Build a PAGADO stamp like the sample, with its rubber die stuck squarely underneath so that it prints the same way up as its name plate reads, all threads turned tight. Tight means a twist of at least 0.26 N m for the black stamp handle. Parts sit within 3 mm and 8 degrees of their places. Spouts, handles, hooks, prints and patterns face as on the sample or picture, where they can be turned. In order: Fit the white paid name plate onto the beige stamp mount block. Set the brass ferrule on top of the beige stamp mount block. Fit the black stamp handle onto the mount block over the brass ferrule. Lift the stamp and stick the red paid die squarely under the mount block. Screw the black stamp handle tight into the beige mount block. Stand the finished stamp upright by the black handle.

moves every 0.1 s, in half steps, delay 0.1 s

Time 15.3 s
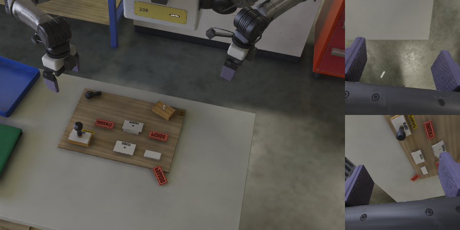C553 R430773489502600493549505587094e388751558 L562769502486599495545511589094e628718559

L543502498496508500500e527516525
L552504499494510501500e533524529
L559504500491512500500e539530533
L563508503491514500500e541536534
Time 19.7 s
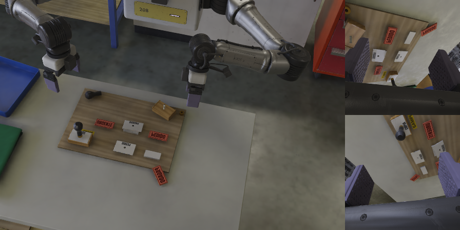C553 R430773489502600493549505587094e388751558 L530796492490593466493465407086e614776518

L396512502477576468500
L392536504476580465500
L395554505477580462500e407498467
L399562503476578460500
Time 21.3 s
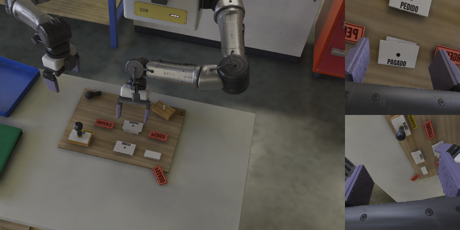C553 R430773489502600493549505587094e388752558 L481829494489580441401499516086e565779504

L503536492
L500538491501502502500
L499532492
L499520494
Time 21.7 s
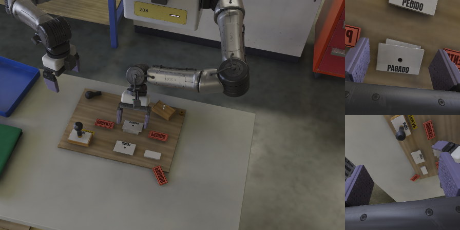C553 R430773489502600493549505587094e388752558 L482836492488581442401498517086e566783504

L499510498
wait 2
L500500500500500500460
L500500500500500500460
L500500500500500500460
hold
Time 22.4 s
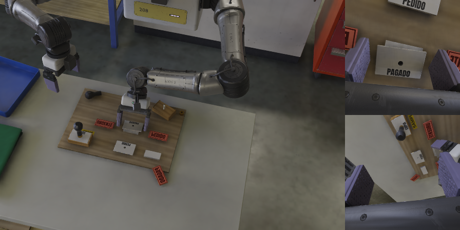C553 R430773489502600493549505587094e388752558 L481838491488581442402498517086e566784505

hold
L500498500500500500460
L500498500500500500460
L500500500500500500490
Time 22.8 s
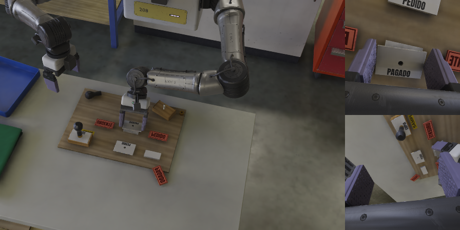C553 R430773489502600493549505587094e388752558 L481838492488581442402498517069e566784505

L500500500500500500490
L500500500500500500490
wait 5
L502490499
L503476503
L516456511503508497500
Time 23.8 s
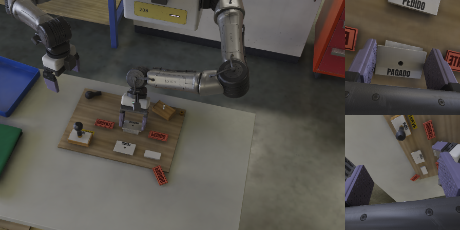C553 R430773489502600493549505587094e388752558 L482837492488581442402498517068e566784504

L535442524508518494500
L562440542514530492500
L585452559517540490500
L596476569519544489500
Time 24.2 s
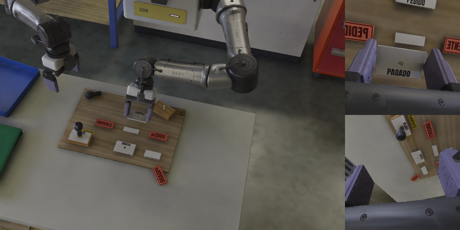C553 R430773489502600493549505587094e388752558 L488827496484584448404500529068e575776505

L594496570518544492500
L573512555515536495500e587494529
L548516535510524498500
L523512516505512498500
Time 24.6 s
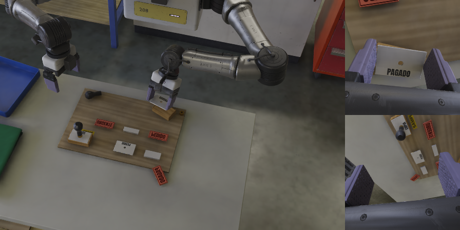C553 R430773489502600493549505587094e388751558 L506824509476590464417500555068e597772510

L507506506
hold
hold
L498504496
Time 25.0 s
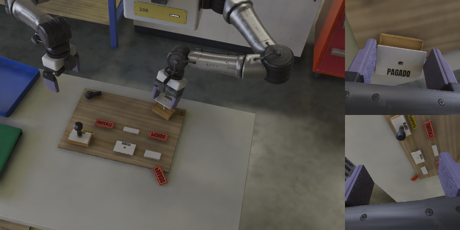C553 R430773489502600493549505587094e388751558 L509826511475591467420499560068e600773511

L494506492
L491508491
L492510492
L497512497
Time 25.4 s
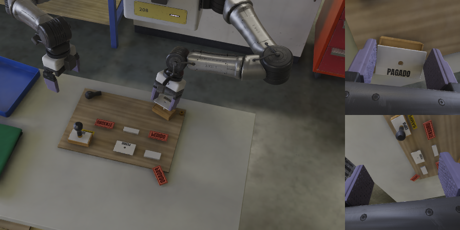C553 R430773489502600493549505587094e388751558 L508827510475591467420499559068e599773511

L499510498
L500508500
L500506500
hold
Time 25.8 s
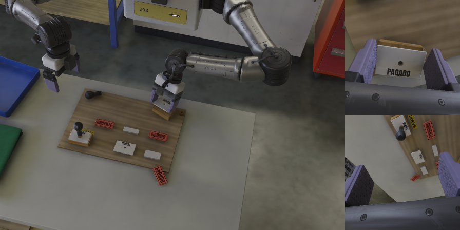C553 R430773489502600493549505587094e388751558 L508829510475591467420499559068e599775511

L500502500
hold
hold
L500504500
L500510500
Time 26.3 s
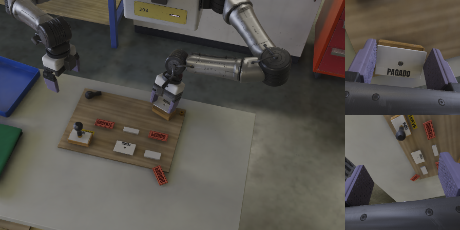C553 R430773489502600493549505587094e388751558 L508830510475591467420499559068e599775511

L501518502
L499522503
L498518501
L499514498499502498515
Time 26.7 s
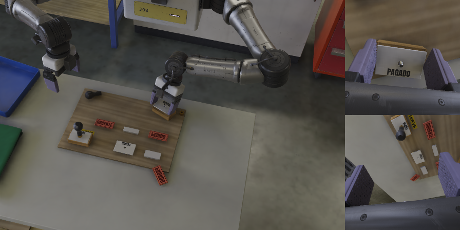C553 R430773489502600493549505587094e388751558 L508833510475591467420499559068e599777511

hold
L500502500500500500500
hold
hold
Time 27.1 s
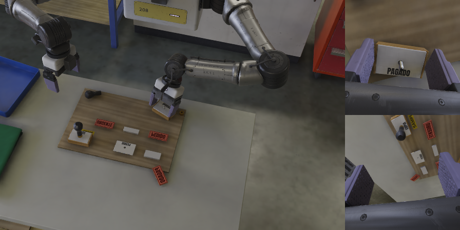C553 R430773489502600493549505587094e388751558 L508834510475591467420500560079e598778510

hold
hold
L502490499
L502478499500498500500
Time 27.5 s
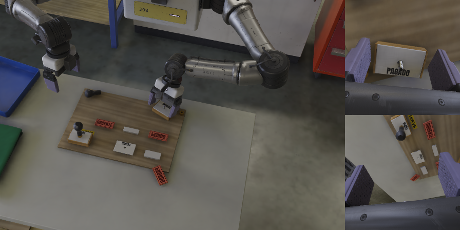C553 R430773489502600493549505587094e388751558 L508834510475591467420500560083e598778510

L508464499504484500500
L515456500509466500460
L533464501514434498460
L547480501518406496460
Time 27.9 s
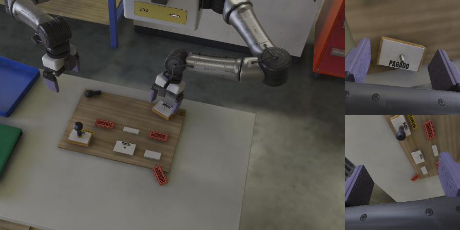C553 R430773489502600493549505587094e388751558 L509828510479592467414498550083e599774511

L554498503516386497500e494500496
L557510501511380495460e492506497
L555518500501380493468e491510495
L548522500496388491500
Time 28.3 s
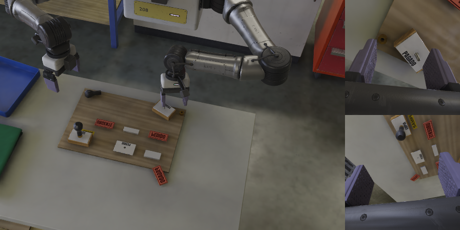C553 R430773489502600493549505587094e387751558 L520826510504596471403498478063e598774510

L534520502492416492500
L522516501493444494500e488502497
L512508501496472495500e494488496
hold
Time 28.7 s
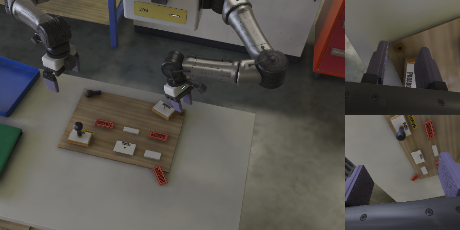C553 R430773489502600493549505587094e388751558 L528830510526594477434500425040e596777510

hold
hold
hold
hold
R503504516502494495460 L499512498
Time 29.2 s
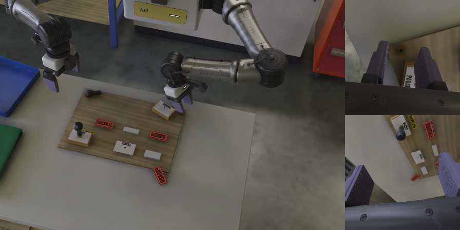C553 R430773489502600493549505587094e388752558 L528830510528594478437500422040e595775509

R505510537505486487460 L501526497
R506530563508476474460 L501538497501500502500
R509552579510466463500 L503540497
R510576583509460457460 L504532498
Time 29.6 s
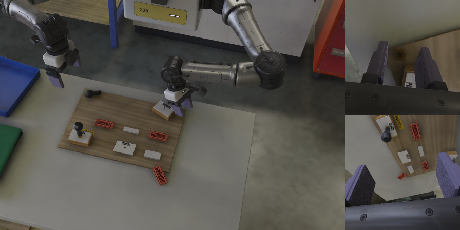C553 R431777498515599498538496593085e383755561 L528836509527594478437500422040e595778509

R511592580508458453466 L502522499500500500460
R512602576504458450500e448584565 L501510497
R512604571503460448500
R510606563499462448500
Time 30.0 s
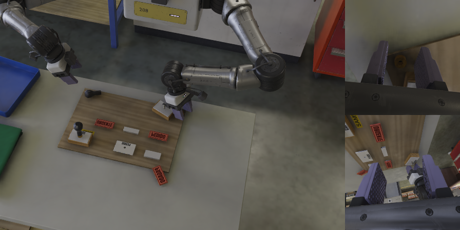C553 R434795514545589511506485599049e371772574 L529840509527594478437500422040e596781510

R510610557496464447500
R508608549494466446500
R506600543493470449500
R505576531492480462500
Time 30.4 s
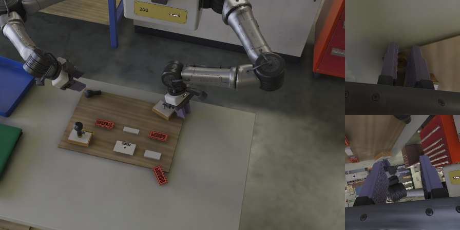C553 R436818525571567523476492597047e366789585 L529840509527594478437500422016e596781510

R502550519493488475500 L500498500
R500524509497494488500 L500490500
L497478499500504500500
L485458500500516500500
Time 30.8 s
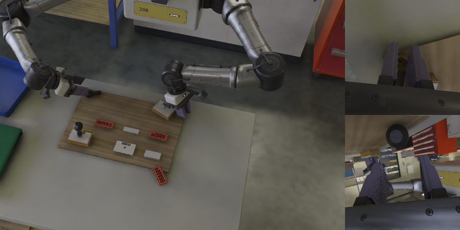C553 R436827529579556527468500595047e366798590 L529839509527594478437500422015e596780510

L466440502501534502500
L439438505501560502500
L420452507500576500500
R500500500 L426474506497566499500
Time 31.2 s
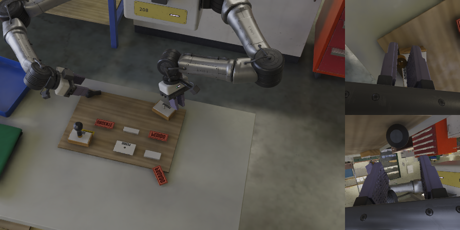C553 R436827529578556527468500595047e366798590 L520828510518594471416500445016e592774508

L447492504498544501500
L475500502500522500500
L492500501500508500500
hold
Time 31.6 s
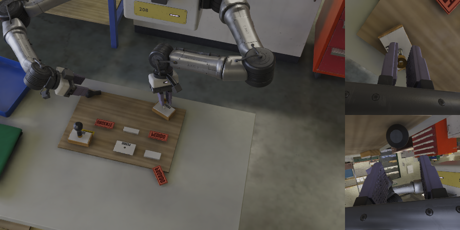C553 R436827529578556527468500595047e366798590 L510825511510594467404500471015e584771506

hold
R503508501 L501506497
R508518503500498500500 L502510495
R515532504 L502512495
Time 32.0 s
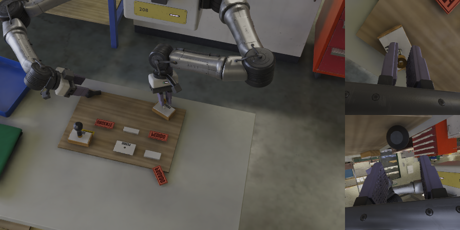C553 R436828529578556527468500595047e366798590 L510826510510594466404500471015e584772506

R518538505499498498500e505510496 L503512497
R515538504 L502512499
R512530503 L500510500
R510522502 L498506501
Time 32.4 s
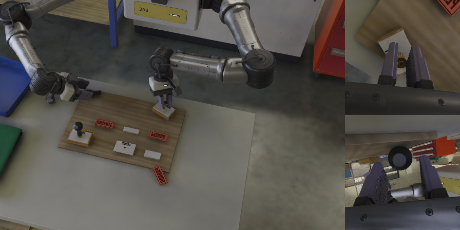C553 R440835530578556528466500594047e367801589 L511829510510594466404500471015e585773506

R505514502 L500506500
R503508501
hold
hold
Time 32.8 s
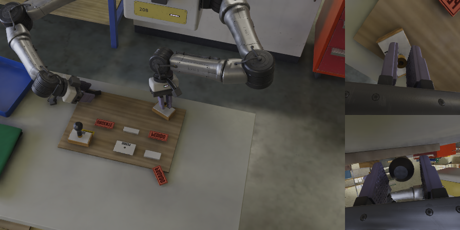C553 R441838530578556528466500594047e367802589 L511830510510594466404500471015e585774506

hold
R500498500500500500460 L498508501
R500498500500500500460 L498516501
R498500501500500500460 L498520501
L500518500500498500515
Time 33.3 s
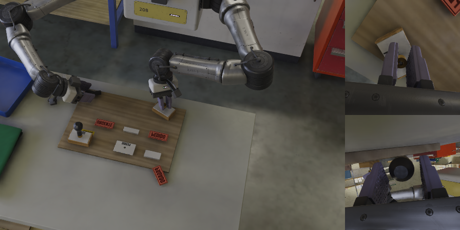C553 R441837530578556528466500594047e367802589 L511832510510594466404500471015e584775506

R500500500500500500460 L500512500
R502500499500500500466
hold
R500500500
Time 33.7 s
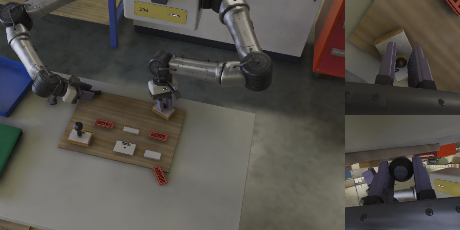C553 R441838530578556528466500594029e367802589 L510834510510594467405500470024e584777506

hold
R498498501
R500490500
R504476500496498502500
R521456497481492502500 L502490499
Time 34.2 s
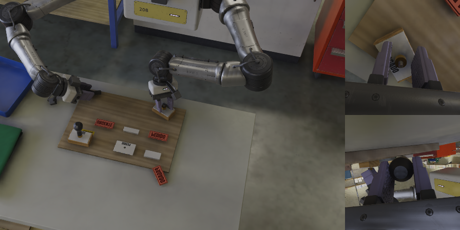C553 R441837530578556528466500594029e367802589 L510834510510594467405500470030e584777506

R541442495462486504500 L501478497
R570434491439474510500 L500462485
R595434487420464516500 L499452468501500497515
R611444484410454520500 L498450437501498497500e505460502
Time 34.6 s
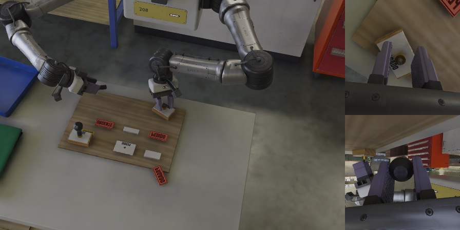C553 R449826529573565520457522587029e367799586 L510830509510594467405500470030e585774506

R620456484412448524500 L497456409501496497500
R624468484417444530500e568472391 L496470388501494497500
R626474484420442537500e586458379 L496486382500494496500
R624482484425438544500 L496500377500494496500
